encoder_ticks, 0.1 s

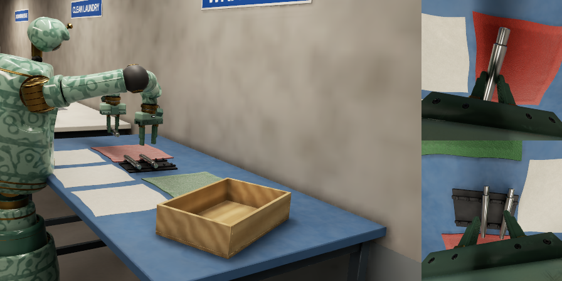R joints 117 25 -109 96 -103 92 -72, 509 -103 117, -1 0 -100, -93 -37 1, 50. L joints 84 48 -69 121 129 -129 26, 440 202 111, 2 0 -100, 100 0 2, 23. Torso joints 257. Base. Camera -56 -1822 496, 43 88 -20, 90 -43 6
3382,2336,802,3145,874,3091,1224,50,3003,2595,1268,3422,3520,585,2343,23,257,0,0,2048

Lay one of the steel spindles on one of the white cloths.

3361,2308,808,3118,863,3085,1314,50,2988,2679,1287,3473,3536,595,2306,0,258,0,0,2048
